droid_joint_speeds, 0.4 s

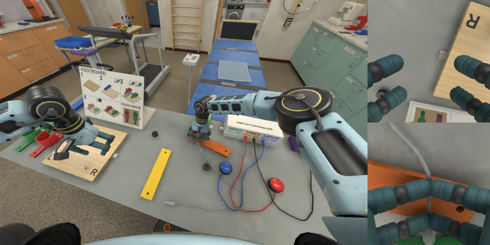R joints 95 11 -126 69 -64 62 152, 510 -65 21, -11 3 -99, 25 97 0, 0, tips 19 -5 110, 19 7 110, -19 7 107, -19 -7 108. L joints 114 90 -109 133 -86 94 134, 342 322 180, 0 -1 -100, -1 100 -1, 44, tips 19 30 114, 19 -30 114, -19 -30 114, -19 30 114. Torso joints 689. Base. Camera 132 4 586, 66 2 -75, 3 -100 0

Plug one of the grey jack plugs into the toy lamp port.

[-0.03, -0.02, 0.01, -0.10, 0.02, 0.04, -0.07, 1.00, 0.000, 0.000, 0.000, 0.000, 0.000, 0.000, 0.000, 0.000, 0.000, 0.000, 0.000, 0.000, 0.00, 0.00, 0.00, 0.00, 0.00, 0.00, 0.00, 0.61, 0.000, 0.000, 0.000, 0.000, 0.000, 0.000, 0.000, 0.000, 0.000, 0.000, 0.000, 0.000, 0.000, 0.000, 0.000, 0.000]
